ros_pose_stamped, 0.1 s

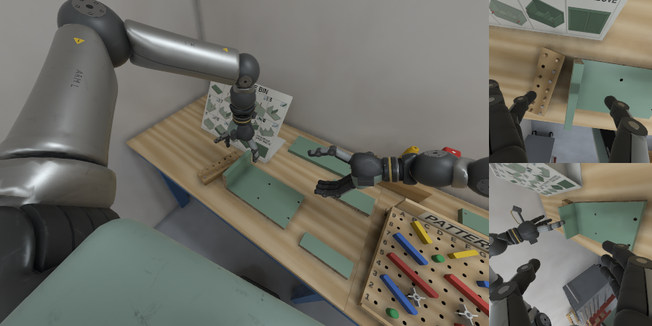R 496 -24 223, -2 86 -50, -23 -49 -84, 97, tips 0 -58 145, 23 57 147, 0 57 147, -23 57 147. L 545 250 135, 0 5 -100, -16 -99 -5, 109, tips 0 65 146, 23 -103 129, 0 -62 147, -23 -103 129. Base. Camera 125 33 636, 57 27 -77, 43 -90 0
right_pose: {position: {x: 0.4957, y: -0.0242, z: 0.2234}, orientation: {x: -0.862, y: 0.094, z: 0.065, w: 0.494}}
right_gripper: {position: 0.0971}
right_thumb: {thumb_x: 0.0000, thumb_y: -0.0583, thumb_z: 0.1449}
right_index: {index_x: 0.0230, index_y: 0.0569, index_z: 0.1466}
right_middle: {middle_x: 0.0000, middle_y: 0.0565, middle_z: 0.1468}
right_ring: {ring_x: -0.0230, ring_y: 0.0565, ring_z: 0.1467}
left_pose: {position: {x: 0.5449, y: 0.2496, z: 0.1352}, orientation: {x: -0.997, y: 0.078, z: 0.001, w: 0.024}}
left_gripper: {position: 0.1092}
left_thumb: {thumb_x: 0.0000, thumb_y: 0.0647, thumb_z: 0.1456}
left_index: {index_x: 0.0230, index_y: -0.1030, index_z: 0.1289}
left_middle: {middle_x: 0.0000, middle_y: -0.0622, middle_z: 0.1472}
left_ring: {ring_x: -0.0230, ring_y: -0.1027, ring_z: 0.1289}
base: {forward: 0.0000, left: 0.0000, turn_left: 0.000}

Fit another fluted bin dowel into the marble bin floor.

right_pose: {position: {x: 0.4956, y: -0.0694, z: 0.2267}, orientation: {x: -0.862, y: 0.092, z: 0.067, w: 0.494}}
right_gripper: {position: 0.0978}
right_thumb: {thumb_x: 0.0000, thumb_y: -0.0594, thumb_z: 0.1448}
right_index: {index_x: 0.0230, index_y: 0.0573, index_z: 0.1466}
right_middle: {middle_x: 0.0000, middle_y: 0.0569, middle_z: 0.1467}
right_ring: {ring_x: -0.0230, ring_y: 0.0569, ring_z: 0.1466}
left_pose: {position: {x: 0.5463, y: 0.2549, z: 0.1476}, orientation: {x: -0.999, y: 0.048, z: 0.002, w: 0.024}}
left_gripper: {position: 0.0940}
left_thumb: {thumb_x: 0.0000, thumb_y: 0.0578, thumb_z: 0.1446}
left_index: {index_x: 0.0230, index_y: -0.1030, index_z: 0.1291}
left_middle: {middle_x: 0.0000, middle_y: -0.0522, middle_z: 0.1462}
left_ring: {ring_x: -0.0230, ring_y: -0.1028, ring_z: 0.1288}
base: {forward: 0.0001, left: 0.0000, turn_left: 0.000}
